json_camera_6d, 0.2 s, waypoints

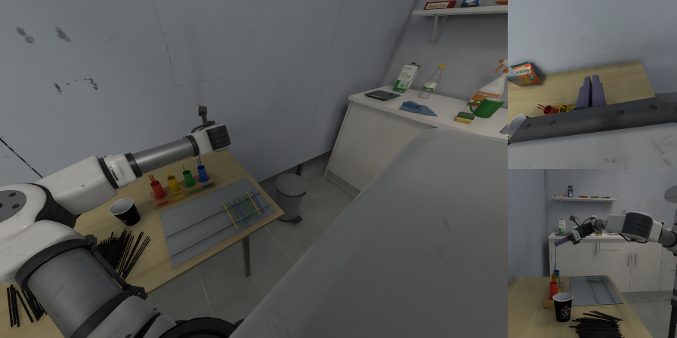R -225 -114 648, -56 -13 82, 79 -40 47, 3. Base. Camera 571, 0 -77 -64
{"arm": {"position": [-0.225, -0.114, 0.648], "rotation": [-0.266, -0.910, -0.319, 0.788, -0.395, 0.472], "gripper": 0.003}, "base": [0.000, 0.000, 0.000]}

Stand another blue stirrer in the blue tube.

{"arm": {"position": [-0.225, -0.076, 0.681], "rotation": [-0.268, -0.912, -0.311, 0.791, -0.393, 0.470], "gripper": 0.000}, "base": [0.000, 0.000, 0.000]}
